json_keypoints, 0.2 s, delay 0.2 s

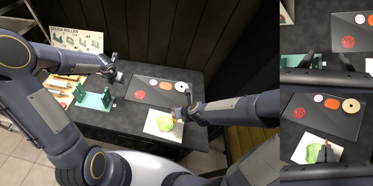R 414 -92 140, 49 23 -84, 42 -91 0, 3. L 501 263 180, 40 3 -91, -11 -99 -8, 69. Base. Camera 44 17 748, 58 14 -81, 24 -97 0
{"right": {"points": [355.3, -118.6, 240.8, 409.0, -81.1, 139.6, 418.7, -102.0, 139.6]}, "left": {"points": [452.0, 259.7, 289.2, 495.8, 219.3, 176.0, 505.3, 307.2, 183.0]}, "base": [0.0, 0.0, 0.000]}

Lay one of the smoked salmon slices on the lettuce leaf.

{"right": {"points": [348.9, -123.6, 239.2, 401.4, -84.3, 137.9, 412.5, -107.9, 137.9]}, "left": {"points": [452.2, 260.2, 289.0, 495.9, 219.8, 175.8, 505.4, 307.7, 182.8]}, "base": [-0.1, -0.1, 0.000]}
